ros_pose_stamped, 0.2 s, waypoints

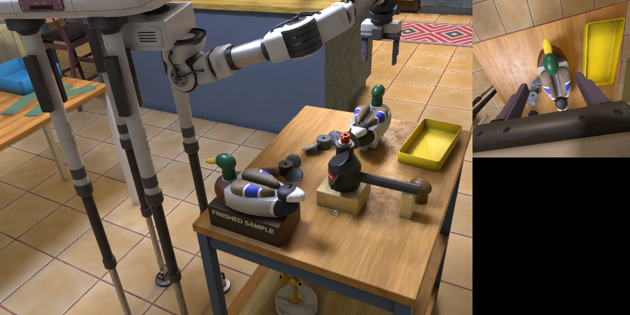R 769 281 1083, 1 1 -100, 97 -24 1, 80. Base. Camera 804 -1153 1635, -31 79 -53, 95 30 -11
pose: {position: {x: 0.7693, y: 0.2814, z: 1.0831}, orientation: {x: 0.788, y: 0.616, z: 0.008, w: 0.001}}
gripper: {position: 0.0804}
base: {forward: 0.0000, left: 0.0000, turn_left: 0.000}

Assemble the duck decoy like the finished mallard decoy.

finished: true
